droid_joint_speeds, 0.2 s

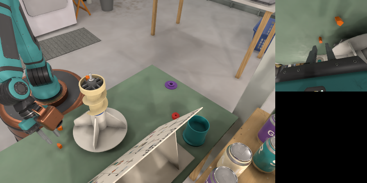R joints 36 -1 127 39 33 -68, 591 -295 57, 54 3 -84, -4 100 1, 29. Base. Camera 1092 -475 724, -39 61 -69, 84 55 2

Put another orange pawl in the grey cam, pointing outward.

[-0.04, 0.08, 0.01, 0.08, -0.09, -0.07, 0.74, 0.000, 0.000, 0.00]
